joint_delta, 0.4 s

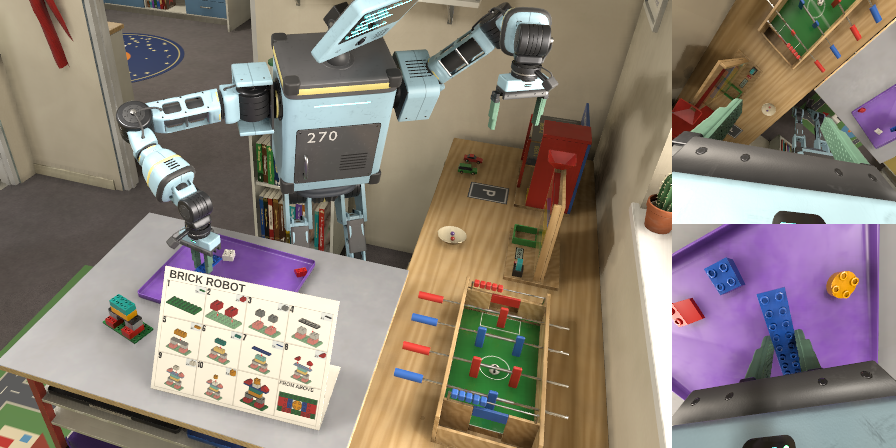R joints 101 87 -115 118 -105 64 79, 317 -449 56, -1 0 -100, -69 -72 1, 31. L joints -12 143 39 76 134 -98 20, 473 354 512, 0 0 -100, 0 -100 0, 110. Torso joints 481. Base. Camera 1686 -426 1175, -78 21 -59, 24 97 3

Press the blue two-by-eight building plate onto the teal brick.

R537504565374597569069470 B500500500
